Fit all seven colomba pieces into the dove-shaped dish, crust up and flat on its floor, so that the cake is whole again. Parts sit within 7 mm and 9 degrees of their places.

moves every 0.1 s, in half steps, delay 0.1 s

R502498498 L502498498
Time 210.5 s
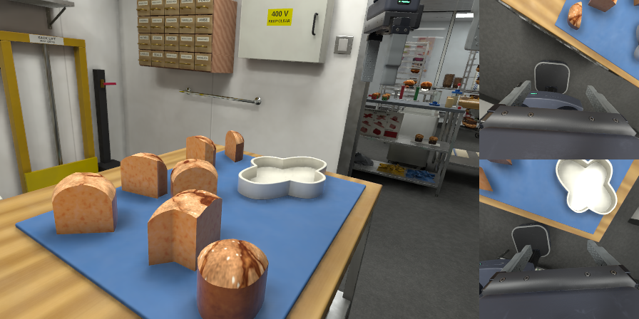C518 R562506383500600500514500599110e631430349 L549496299500600500513500599110e590430232

B500498504
B502493514
B504487529
L500500500 B506481543
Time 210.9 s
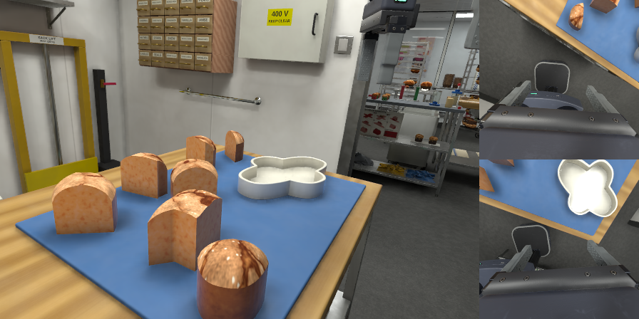C518 R559506382500600500511500599110e629430350 L548496298500600500511500599110e591430233

B508476554
B509471564
B510469569
B511467574
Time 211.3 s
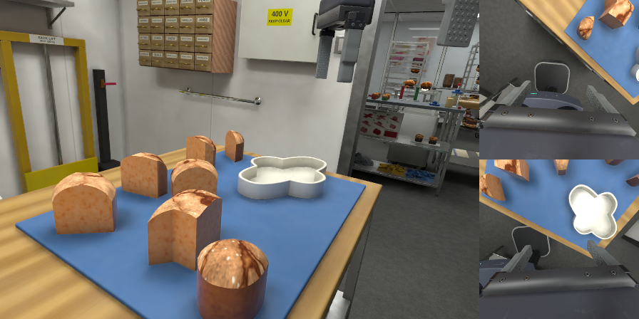C518 R538506379500600500494500600110e615430358 L542496293500600500494500600110e595430236

B511467574
B510469571
B510472565
B509475557
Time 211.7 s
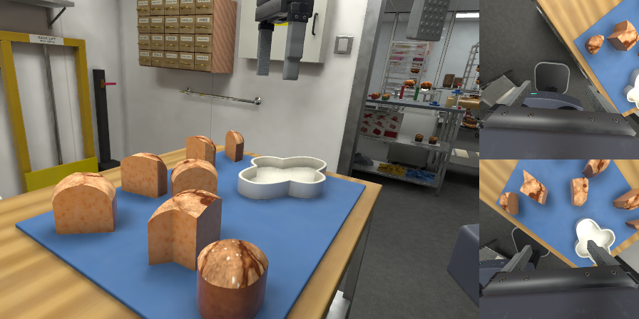C518 R513507369500600500472500596110e592430365 L536496286500600500472500596110e600430242

B506480545
B504485533
B502491518
hold
